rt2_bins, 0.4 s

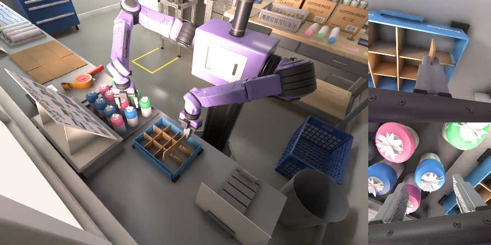R 458 -316 154, 0 0 -100, -66 75 0, 75. L 404 15 121, 14 -1 -99, 6 100 0, 2. Base. Camera 829 268 808, -53 -35 -77, -59 81 5

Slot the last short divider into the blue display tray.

0 128 128 128 128 128 128 52 128 128 124 128 131 128 255 128 128 128
